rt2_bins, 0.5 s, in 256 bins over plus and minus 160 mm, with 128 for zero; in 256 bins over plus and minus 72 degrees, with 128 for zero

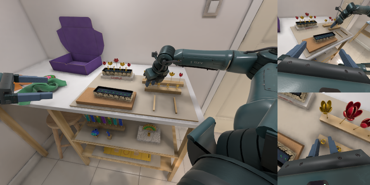R 490 -403 854, 47 -6 -88, -12 -99 0, 28. L 538 28 972, 7 -92 -38, -100 -7 0, 110. Base. Head -35 37. Camera 100 -50 1184, 65 -46 -60, -58 -82 0

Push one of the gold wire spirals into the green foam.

0 128 129 128 128 128 128 210 128 128 128 128 128 128 0 128 128 128 128 128
